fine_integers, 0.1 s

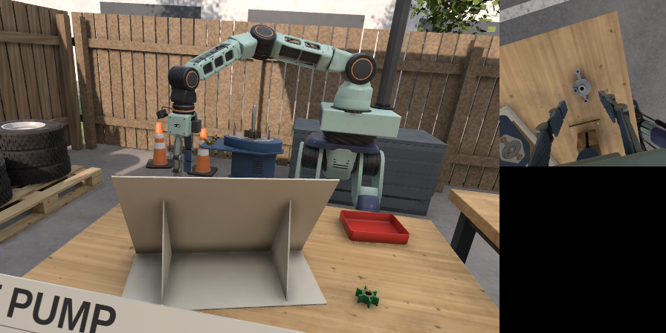R 390 -522 127, 0 -1 -100, -100 0 0, 74. Base. Camera 1276 -177 479, -93 -14 -33, -17 98 7
38957,-52207,12690,22190,-22175,121,7419,0,0,0

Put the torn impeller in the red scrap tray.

39119,-50935,17729,22232,-22236,76,7422,15,-7,0
